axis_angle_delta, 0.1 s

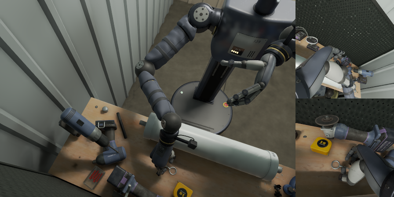R 671 -179 27, 8 34 -94, 93 -37 -5, 13, tips 17 27 107, 17 67 107, 6 44 75, -10 40 66, -21 39 60. L 456 -98 405, 30 -91 -30, -92 -35 15, 96, tips 15 12 123, 21 -106 124, 4 -106 125, -13 -107 122, -28 -104 102. Camera 815 -226 881, -44 -14 -89, -31 95 1

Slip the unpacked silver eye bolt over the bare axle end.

right position: 0.1 0.1 -0.1; rotation: 0.00 0.01 1.00 1.0; gripper: 1.4; thumb: 0.1 0.0 -0.1; index: 0.0 0.0 0.0; middle: 0.0 0.0 0.0; ring: 0.0 0.0 0.0; little: 0.0 0.0 0.0
left position: 0.0 0.0 0.0
